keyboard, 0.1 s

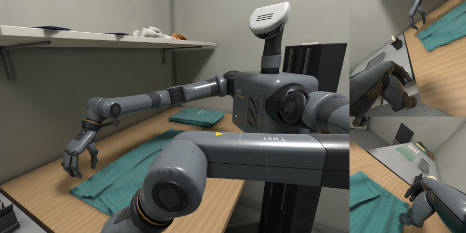R -321 367 582, 0 100 0, -53 0 -85, 42, tips 17 18 124, 26 76 124, 6 76 125, -15 76 121. L -83 351 258, 7 100 -2, 95 -7 -31, 42, tips 17 -17 124, 26 -76 124, 6 -75 124, -15 -76 121. Base. Camera 1251, -1 31 95, 100 3 0

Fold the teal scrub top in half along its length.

R> z2 thumb 0 -3 0 index 0 2 0 middle 0 2 0 ring -1 3 0 L> a1 w3 e1 z3 thumb -1 3 0 index 0 -3 0 middle 0 -4 0 ring 0 -2 0
